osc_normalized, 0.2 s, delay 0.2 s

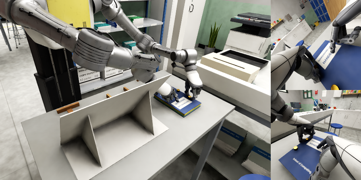R 565 207 37, -1 53 -85, 100 -2 -2, 75, tips 8 -13 132, 16 110 135, 7 47 81, -11 43 72. L 665 286 27, 3 -1 -100, -79 62 -3, 4, tips 17 -36 121, 19 -65 123, 7 -48 68, -11 -47 60. Base. Camera 832 -529 565, -46 70 -55, 82 57 4

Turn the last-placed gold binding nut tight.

[0.000, 0.000, 0.000, 0.000, 0.000, 0.000, -0.16, 0.000, 0.000, 0.000, 0.000, 0.000, 0.000, 0.000, 0.000, 0.000, 0.000, 0.000, 0.000, 0.002, -0.007, 0.001, 0.002, 0.000, -0.661, 1.00, 0.000, 0.000, 0.000, 0.000, 0.000, 0.000, 0.000, 0.000, 0.000, 0.000, 0.000, 0.000, 0.000, 0.000, 0.000]
